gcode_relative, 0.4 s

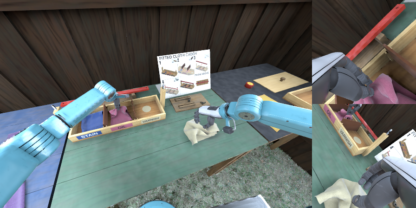R 424 -290 912, 0 0 -100, 88 47 0, 25, tips 15 27 124, 21 67 125, 4 67 125. L 656 138 866, -6 0 -100, -99 -14 6, 0, tips 15 -36 126, 23 -50 125, 3 -51 126. Base. Head -10 45. Camera 145 -14 1374, 69 -12 -71, -17 -99 0

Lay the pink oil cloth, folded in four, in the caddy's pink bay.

T1 G91 G1 X0.0 Y0.0 Z0.0 A0.0 B0.0 C0.0 S25.7
T2 G91 G1 X5.6 Y0.7 Z-11.4
